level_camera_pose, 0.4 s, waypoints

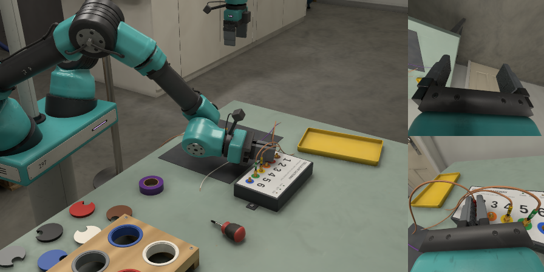R 159 621 1071, 97 12 -22, -22 0 -97, 7. L 100 483 1624, 0 100 0, 43 0 90, 94. Camera 684, -1 47 88, 100 2 0
R540655518597512478478500403007 L525621656500600500543500590094

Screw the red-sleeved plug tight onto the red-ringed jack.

R540656518573512433432500426000
